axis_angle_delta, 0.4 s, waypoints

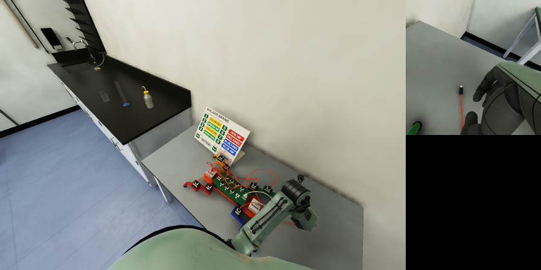R 123 -516 143, 29 -14 -95, -90 -38 -22, 12, tips 22 35 129, 23 78 131, 8 53 89, -14 48 79. Base. Head -24 44. Camera 105 -33 869, 66 -29 -69, -40 -92 0

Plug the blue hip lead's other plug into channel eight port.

position: -1.0 -2.3 -3.3; rotation: -0.18 0.10 -0.98 28.8; thumb: 0.0 -0.1 0.0; index: 0.0 0.1 -0.1; middle: 0.0 0.0 0.0; ring: 0.0 0.0 0.0
